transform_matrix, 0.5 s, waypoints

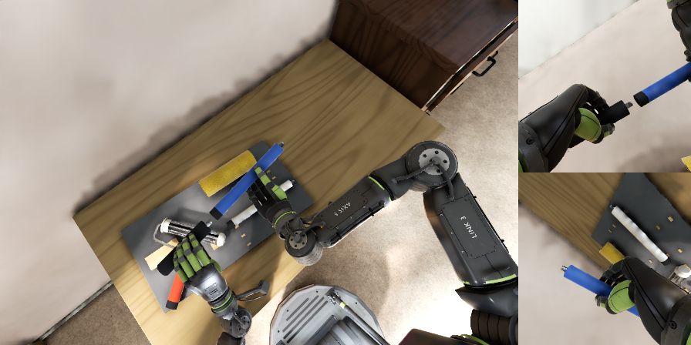R 591 -108 1022, 97 -12 20, 18 -16 -97, 25, tips 15 28 124, 21 68 126, 4 68 125, -13 67 122, -28 66 109. L 566 120 992, 98 -16 -7, -8 -6 -100, 27, tips 15 -26 124, 20 -68 125, 4 -67 125, -13 -66 122, -28 -64 109. Base. Camera 387 64 1668, 29 -25 -92, -66 -76 0
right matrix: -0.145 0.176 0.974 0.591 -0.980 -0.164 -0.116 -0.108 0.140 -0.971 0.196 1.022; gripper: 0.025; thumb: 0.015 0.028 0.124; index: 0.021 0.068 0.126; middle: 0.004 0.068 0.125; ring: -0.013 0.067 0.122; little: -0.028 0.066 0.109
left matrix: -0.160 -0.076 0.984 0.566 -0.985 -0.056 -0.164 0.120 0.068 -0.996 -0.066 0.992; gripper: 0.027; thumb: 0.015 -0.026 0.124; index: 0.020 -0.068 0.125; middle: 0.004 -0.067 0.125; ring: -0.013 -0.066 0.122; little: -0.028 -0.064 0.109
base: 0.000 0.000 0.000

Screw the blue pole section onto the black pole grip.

right matrix: -0.136 0.176 0.975 0.588 -0.982 -0.155 -0.109 -0.102 0.131 -0.972 0.194 1.021; gripper: 0.010; thumb: 0.015 0.041 0.121; index: 0.021 0.061 0.125; middle: 0.004 0.064 0.124; ring: -0.012 0.064 0.121; little: -0.028 0.065 0.109
left matrix: -0.160 -0.076 0.984 0.566 -0.985 -0.056 -0.164 0.120 0.067 -0.996 -0.066 0.992; gripper: 0.012; thumb: 0.015 -0.062 0.108; index: 0.021 -0.048 0.118; middle: 0.004 -0.056 0.121; ring: -0.012 -0.062 0.120; little: -0.028 -0.063 0.109
